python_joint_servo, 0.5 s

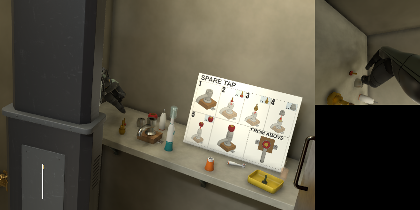R joints -19 -8 97 -37 -47 -6, 551 35 82, 29 -58 -76, 90 44 0, 13, tips 20 34 148, 21 79 150, 8 52 90, -13 48 80. Torso joints 828. Camera -1039 -495 758, 91 21 -36, 27 -96 11
arm.servo_j([-0.326, -0.147, 1.692, -0.638, -0.821, -0.113])
arm.gripper.move(0.013)
arm.move_thumb(0.020, 0.034, 0.148)
arm.move_index(0.021, 0.079, 0.150)
arm.move_middle(0.008, 0.052, 0.090)
arm.move_ring(-0.013, 0.048, 0.080)
torso.move(0.828)

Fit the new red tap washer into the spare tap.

arm.servo_j([-0.308, -0.143, 1.629, -0.657, -0.759, -0.091])
arm.move_thumb(0.019, 0.033, 0.149)
arm.move_index(0.020, 0.079, 0.150)
arm.move_middle(0.008, 0.052, 0.089)
